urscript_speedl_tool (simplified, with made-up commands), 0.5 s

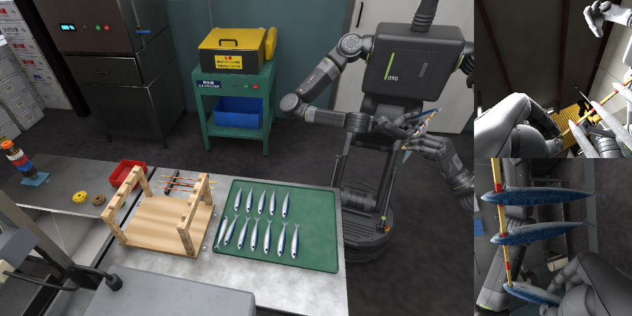R 611 609 817, 87 -29 40, 48 72 -50, 8, tips 16 31 124, 16 62 126, 7 45 63, -10 44 55, -22 42 51. L 489 560 630, -68 18 71, 6 98 -19, 0, tips 15 -41 124, 20 -55 125, 5 -54 124, -12 -52 121, -27 -51 110. Base. Camera 876, -4 68 73, 100 7 0

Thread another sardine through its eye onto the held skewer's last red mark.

right: speedl(in_tool([0.006, -0.001, -0.010, 0.00, 0.00, 0.00]), a=5)
right: rq_move(255)
right: set_thumb([0.000, 0.000, 0.000])
right: set_index([0.000, 0.000, 0.000])
right: set_middle([0.000, 0.000, 0.000])
right: set_ring([0.000, 0.000, 0.000])
right: set_little([0.000, 0.000, 0.000])
left: speedl(in_tool([0.000, 0.000, 0.000, 0.00, 0.00, 0.00]), a=5)
left: rq_move(255)
left: set_thumb([0.000, 0.000, 0.000])
left: set_index([0.000, 0.000, 0.000])
left: set_middle([0.000, 0.000, 0.000])
left: set_ring([0.000, 0.000, 0.000])
left: set_little([0.000, 0.000, 0.000])
set_base([0.000, 0.000, 0.000])
